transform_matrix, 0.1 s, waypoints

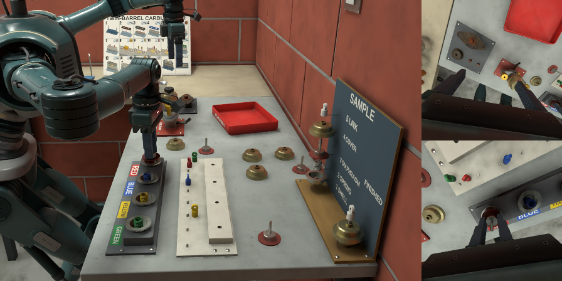R 311 -267 63, 1 1 -100, -42 -91 -1, 24. L 466 120 205, 0 0 -100, 0 -100 0, 110. Base. Camera 186 -1189 504, 27 87 -41, 96 -29 0
right matrix: 0.906 -0.424 0.010 0.311 -0.424 -0.905 0.010 -0.267 0.004 -0.013 -1.000 0.063; gripper: 0.024
left matrix: 1.000 0.001 0.000 0.466 0.001 -1.000 0.000 0.120 0.000 0.000 -1.000 0.205; gripper: 0.110
base: 0.000 0.000 0.000

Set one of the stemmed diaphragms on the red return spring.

right matrix: 0.901 -0.434 0.007 0.311 -0.434 -0.901 0.010 -0.267 0.002 -0.012 -1.000 0.056; gripper: 0.014
left matrix: 1.000 0.001 0.000 0.465 0.001 -1.000 0.000 0.120 0.000 0.000 -1.000 0.205
